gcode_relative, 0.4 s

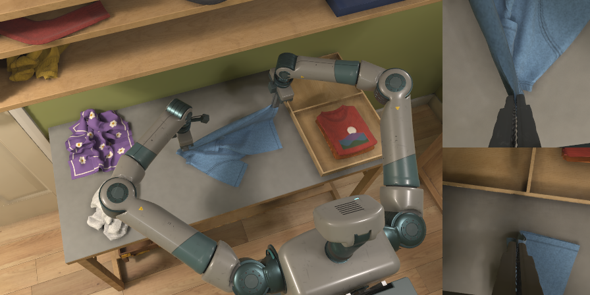R 695 -103 931, 12 -1 -99, -99 0 -12, 3. L 635 288 896, 6 0 -100, -100 0 -6, 4. Base. Camera -106 368 2191, 47 -14 -87, -30 -95 -1

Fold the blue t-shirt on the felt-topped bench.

T1 G91 G1 X-55.1 Y0.1 Z46.0 A0.0 B-2.5 C-0.1 S0.6
T2 G91 G1 X-44.4 Y0.1 Z36.7 A0.0 B-1.4 C0.0 S1.9
